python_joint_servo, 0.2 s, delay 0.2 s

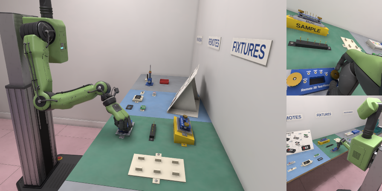R joints 9 20 103 -80 44, 529 -309 25, 8 10 -99, 77 -64 0, 19, tips 17 23 106, 17 70 108, 6 43 74, -10 41 65. Torso joints 710. Base. Camera 645 -1129 475, -3 95 -31, 100 4 4
arm.servo_j([0.159, 0.341, 1.791, -1.388, 0.775])
arm.gripper.move(0.019)
arm.move_thumb(0.017, 0.023, 0.106)
arm.move_index(0.017, 0.070, 0.108)
arm.move_middle(0.006, 0.043, 0.074)
arm.move_ring(-0.010, 0.041, 0.065)
torso.move(0.710)
base.move(0.000, 0.000, 0.000)

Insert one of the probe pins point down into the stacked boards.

arm.servo_j([0.211, 0.332, 1.814, -1.447, 0.719])
arm.gripper.move(0.011)
arm.move_thumb(0.018, 0.029, 0.106)
arm.move_index(0.018, 0.065, 0.108)
arm.move_ring(-0.010, 0.040, 0.066)
